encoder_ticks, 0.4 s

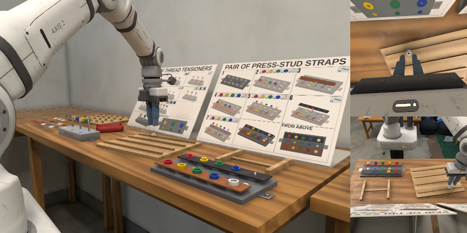R joints -35 48 67 0 65 31, 616 382 64, 0 0 -100, 6 -100 0, 17. Torso joints 400. Camera 65 -409 212, 63 77 -13, 77 -64 -2
1655,2597,2805,2047,2793,2404,17,400

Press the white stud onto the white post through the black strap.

1655,2606,2815,2048,2773,2404,17,400
